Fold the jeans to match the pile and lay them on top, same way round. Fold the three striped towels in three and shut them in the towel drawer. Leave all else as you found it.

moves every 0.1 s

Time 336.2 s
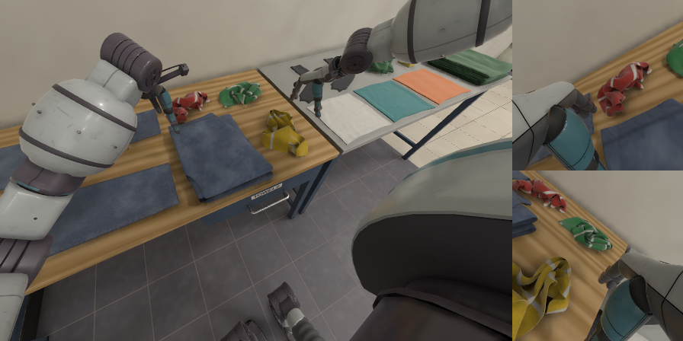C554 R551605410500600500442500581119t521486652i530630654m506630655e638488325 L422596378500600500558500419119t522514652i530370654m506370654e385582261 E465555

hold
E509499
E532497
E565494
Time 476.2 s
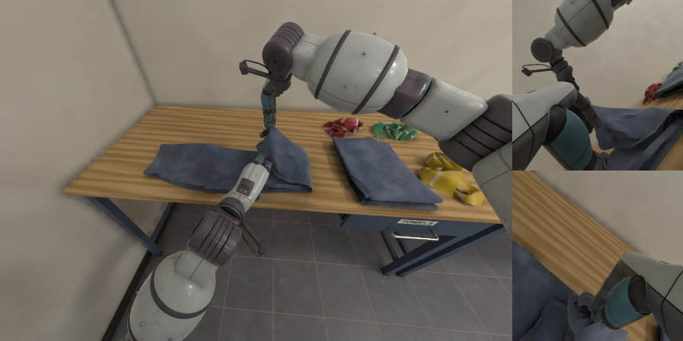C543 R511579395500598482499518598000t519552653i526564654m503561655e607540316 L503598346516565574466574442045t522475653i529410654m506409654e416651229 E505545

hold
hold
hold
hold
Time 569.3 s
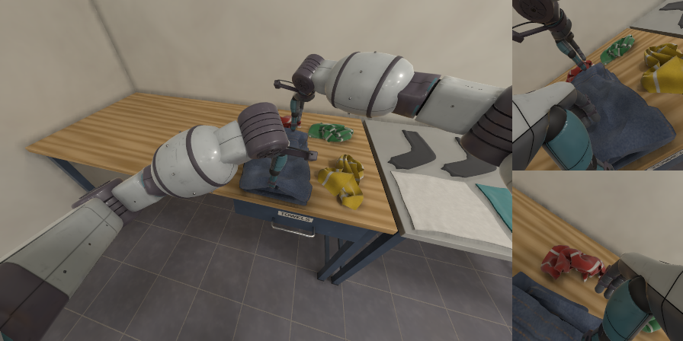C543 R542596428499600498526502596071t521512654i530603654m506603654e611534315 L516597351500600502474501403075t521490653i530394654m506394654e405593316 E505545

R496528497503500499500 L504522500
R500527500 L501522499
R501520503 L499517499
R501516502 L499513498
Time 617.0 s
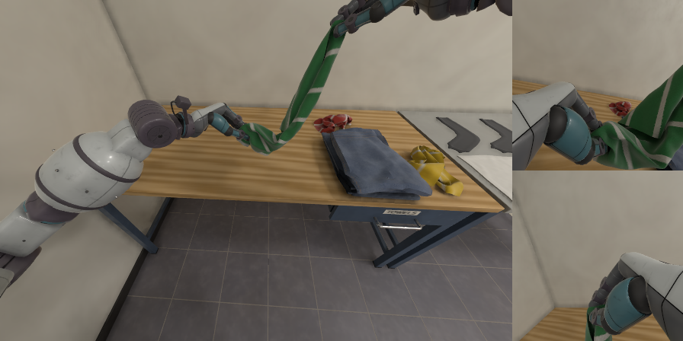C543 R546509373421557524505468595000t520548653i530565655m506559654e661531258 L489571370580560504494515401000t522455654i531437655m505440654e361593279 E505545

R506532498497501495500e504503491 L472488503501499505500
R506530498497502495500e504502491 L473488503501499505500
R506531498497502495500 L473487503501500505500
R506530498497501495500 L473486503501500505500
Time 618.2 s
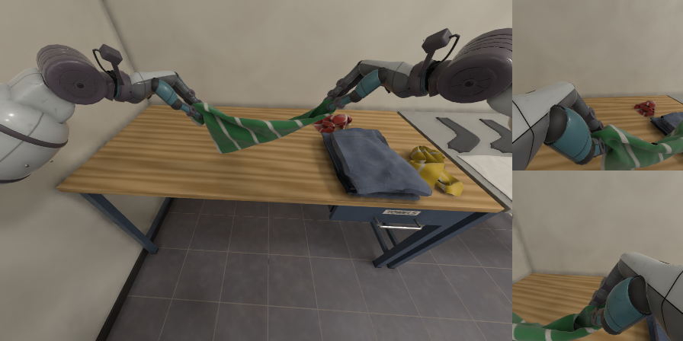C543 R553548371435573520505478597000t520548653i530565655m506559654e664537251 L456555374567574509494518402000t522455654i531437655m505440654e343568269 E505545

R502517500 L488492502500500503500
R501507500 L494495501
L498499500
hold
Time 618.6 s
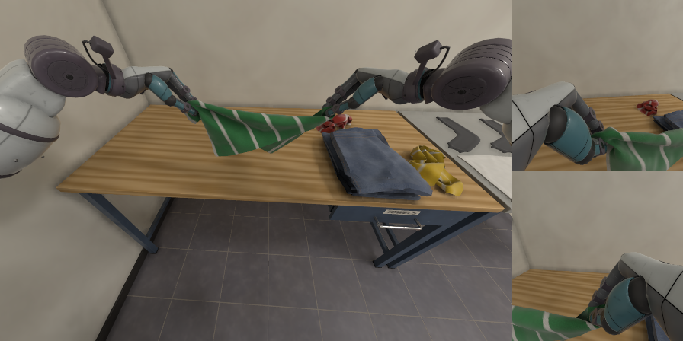C543 R553552370436575519506480598000t520548653i530565655m506559654e664537251 L453553374565576509494517402000t522455654i531437655m505440654e342566269 E505545

hold
hold
hold
hold
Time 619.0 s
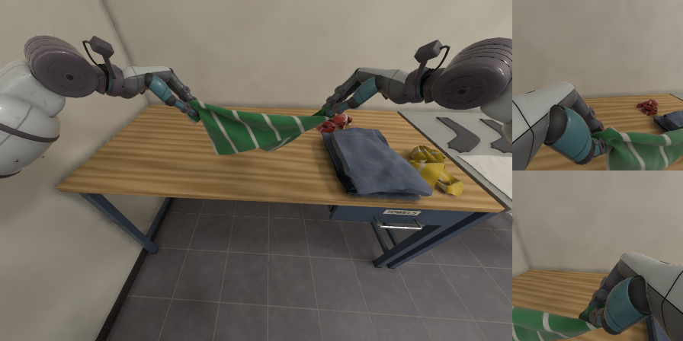C543 R553552370437575519506480598000t520548653i530565655m506559654e664537251 L453553374565576509494517402000t522455654i531437655m505440654e342566269 E505545

R500500500
hold
hold
hold
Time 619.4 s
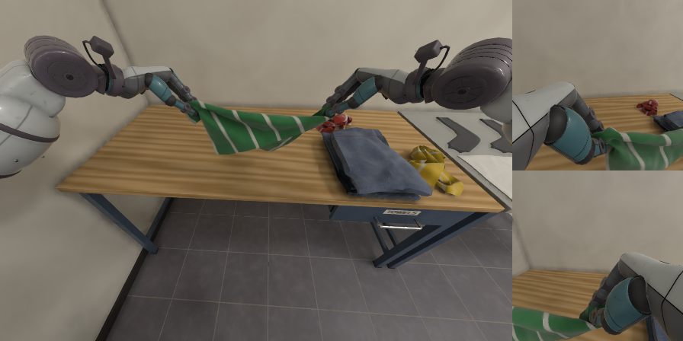C543 R553552370437575519506479598000t520548653i530565655m506559654e664537251 L453553374565576509494517402000t522455654i531437655m505440654e342566269 E505545

hold
hold
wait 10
R500500505497500500500 L498500505499500500500
R499501510494500500500 L497500512498500500500
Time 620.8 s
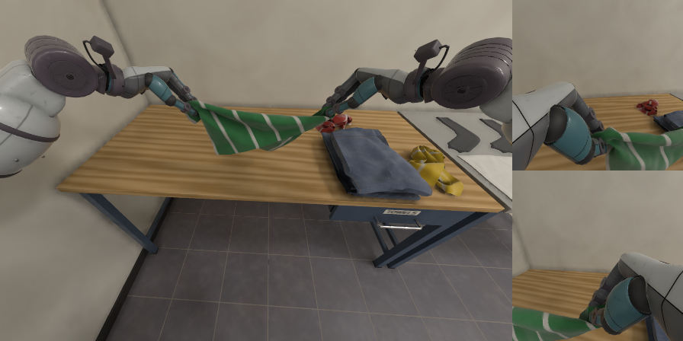C543 R553552371437575518506481598000t520548653i530565655m506559654e664537252 L452552375565576509494517402000t522455654i531437655m505440654e342566270 E505545

R498502516491500500500 L495501520497500500500
R498503520489500500500 L493503525496500500500
R499503522488500501500 L493504526495500500500
R499503522487500501500 L494504525495499500500
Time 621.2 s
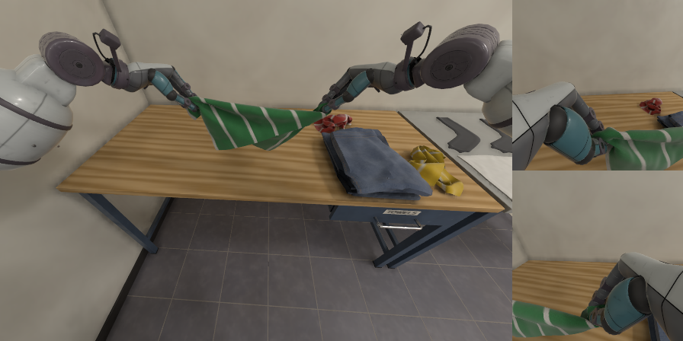C543 R552553377436577508505494600000t520548653i530565655m506559654e660537262 L450553382565576505494512401000t522455654i531437655m505440654e346569276 E505545

R499504521487500500500e487494526 L494504524496499500500
R499505520488500500500 L495505524496500501500
R499506520488501500500 L495506524495500501500
R499508521487501500500 L496507524495499500500
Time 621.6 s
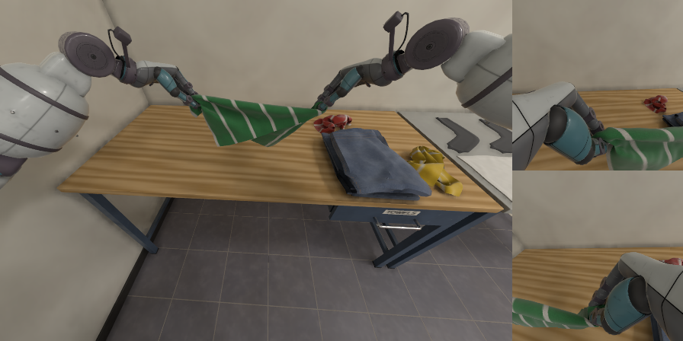C543 R552556386435576492506515599000t520548653i530565655m506559654e654536273 L448556394564576499494504400000t522455654i531437655m505440654e352570285 E505545

R499507521488500500500 L497507523496499501500
R499508520488499499500 L498508522497500502500
R500509520488499498500 L498508522497500503500
R499511520488499498500e478495528 L498510522497500503500
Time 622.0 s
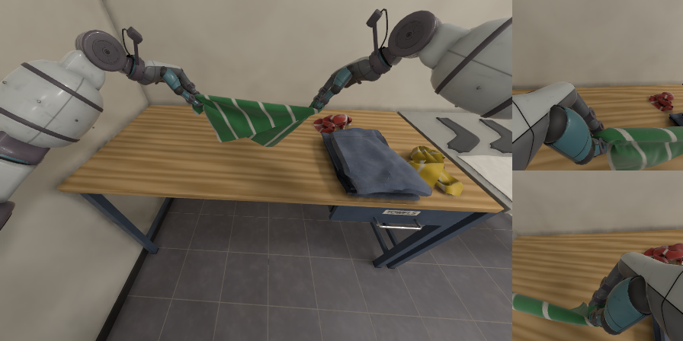C543 R551560394436573477505533594000t520548653i530565655m506559654e645535285 L447560403563578494494498400000t522455654i531437655m505440654e358571292 E505545

R499513520489499498500e478495526 L499513522498500503500
R499515520489499497500 L500514521498499503500
R499516519489499497500 L501515520498499503500
R500518518489499498500 L501517519498500503500
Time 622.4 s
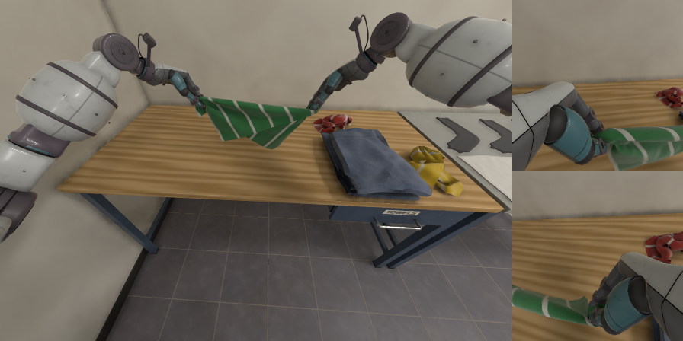C543 R551566402438570464504549587000t520548653i530565655m506559654e635534296 L446566412560580491494494400000t522455654i531437655m505440654e364571298 E505545

R500515515491499498500 L501514516498500503500
R500511511493500498500 L501510511
R500505505 L502505505
L500501501500500501500
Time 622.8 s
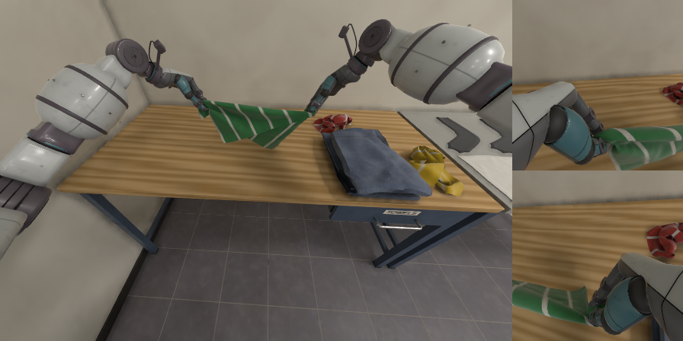C543 R551571406440567456505558582000t520548653i530565655m506559654e628535303 L447570417558581489494491401000t522455654i531437655m505440654e368572301 E505545

hold
hold
L500500500
hold
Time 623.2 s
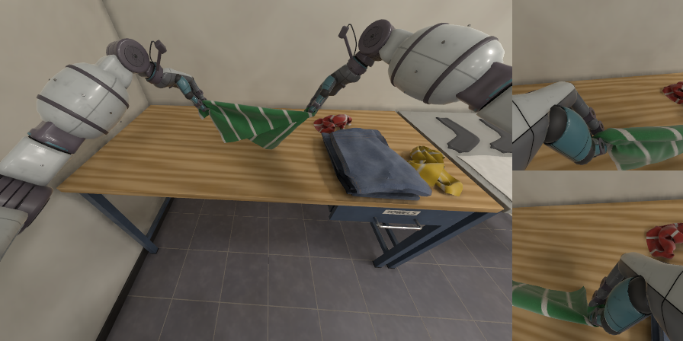C543 R551570407440567457505557582000t520548653i530565655m506559654e628535303 L447570417557581489494491401000t522455654i531437655m505440654e368571302 E505545

hold
hold
hold
hold
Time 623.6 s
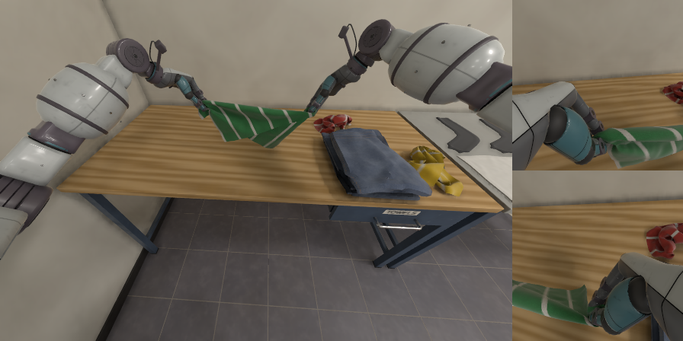C543 R551570406440567457505557582000t520548653i530565655m506559654e628535303 L447570417557581489494491401000t522455654i531437655m505440654e368571302 E505545

hold
hold
hold
hold
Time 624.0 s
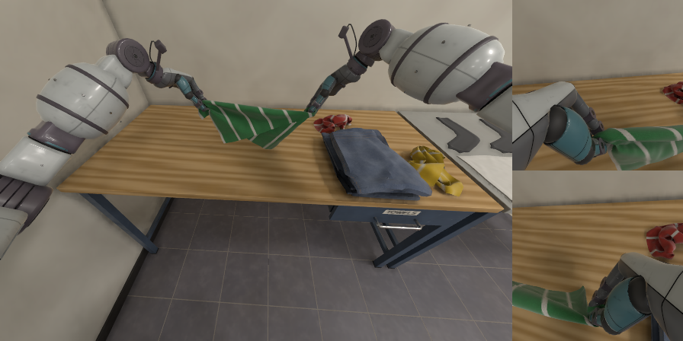C543 R551570406440567457505557582000t520548653i530565655m506559654e628535303 L447570417557581489494491401000t522455654i531437655m505440654e368571302 E505545

hold
hold
hold
hold
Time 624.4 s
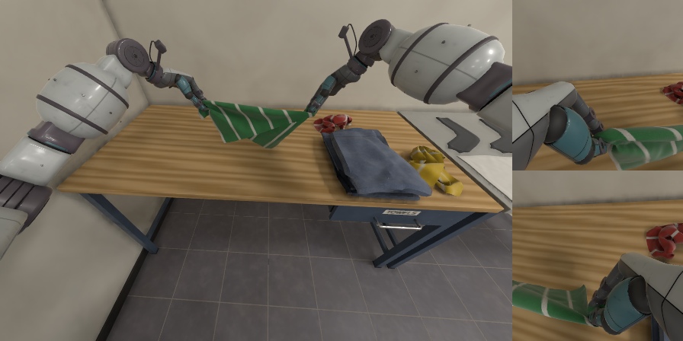C543 R551570406440567457505557582000t520548653i530565655m506559654e628535303 L447570417557581489494491401000t522455654i531437655m505440654e368571302 E505545

hold
hold
hold
hold
hold
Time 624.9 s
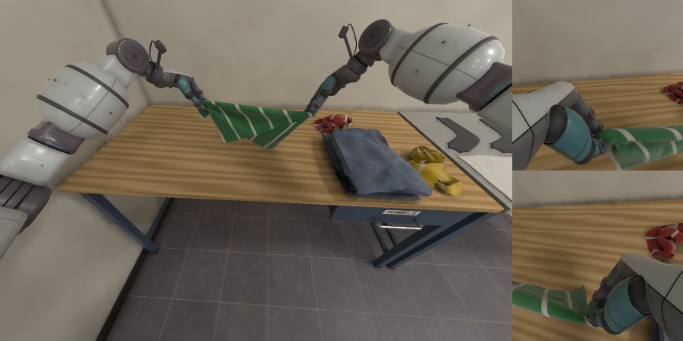C543 R551570406440567457505557582000t520548653i530565655m506559654e628535303 L447570417557581489494491401000t522455654i531437655m505440654e368571302 E505545

hold
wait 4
R498506499 L499505500
R497513499 L498512499
R495520498 L497519498e494506492
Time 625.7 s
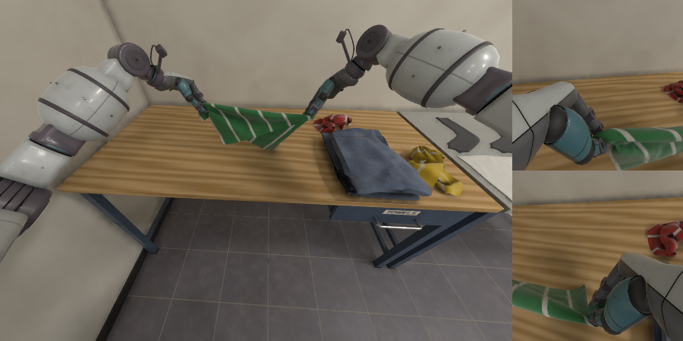C543 R550574406440567457505557582000t520548653i530565655m506559654e628536303 L446573417557582489494491401000t522455654i531437655m505440654e367572301 E505545

R494523498e501508499 L497523497501499500500e492507490
R494524496500499500500e502507498 L497525495
R495521494501499499500 L497524493502500501500
R495520492502499498500 L496523490502500502500
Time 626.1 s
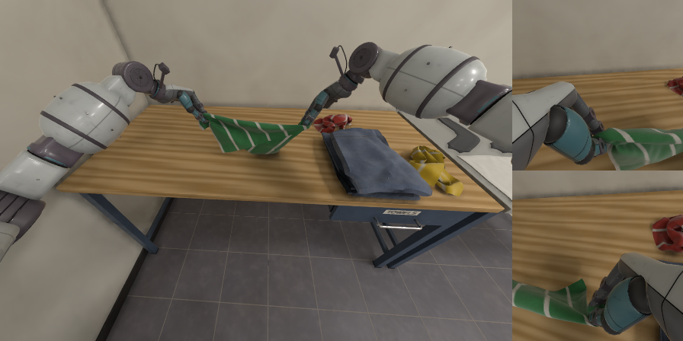C543 R548583404441568456505557582000t520548653i530565655m506559654e629539302 L445584414556583492495493400000t522455654i531437655m505440654e364576296 E505545

R496519489503499498500 L496522487502500502500
R496518486502499498500 L497521484502501502500
R497517484502499498500 L497521482502501502500
R497516483502499498500 L497520481502500502500
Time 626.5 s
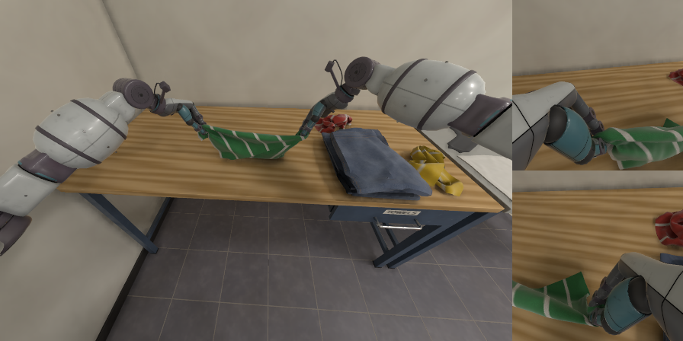C543 R546591398444572458505553584000t520548653i530565655m506559654e632542298 L443593408553584494494496400000t522455654i531437655m505440654e359579289 E505545

R497516482502498498500 L497520479502500502500
R497515482502498498500 L497519478502500502500
R497515482502499498500e510502490 L498519478502500502500
R498514482502499499500e510501490 L497518479502501502500
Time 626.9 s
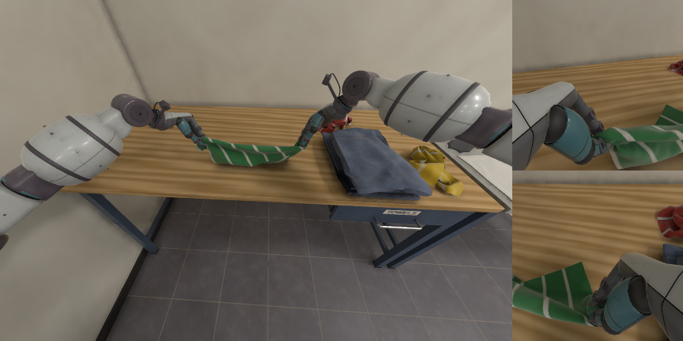C543 R545598391447575460505550586000t520548653i530565655m506559654e637544294 L442601399550586497495500400000t522455654i531437655m505440654e353580280 E505545

R497513482502499499500 L497517480501501502500
R497513481502499499500 L497516479500500502500
R497513481503499499500 L497515479500500503500
R497512481503500499500 L498514478500500503500e488493484
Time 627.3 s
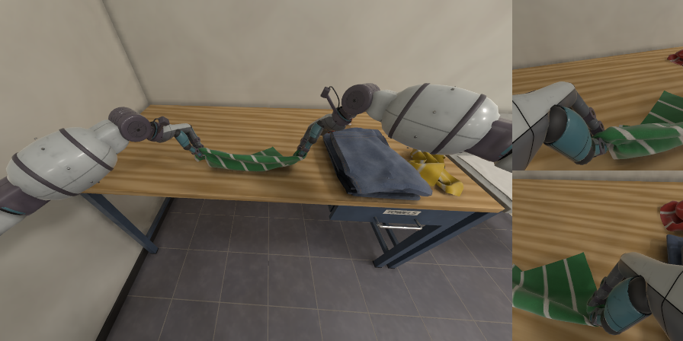C543 R544603383449577462505547588000t520548653i530565655m506559654e642546289 L441608390547588498495501400000t522455654i531437655m505440654e349580272 E505545

R498511480502500499500 L498514477500500503500
R497510479502499499500 L498513476500501503500
R497510479502499499500 L497513477499501503500
R497508482502499499500e508499490 L498510481500500502500
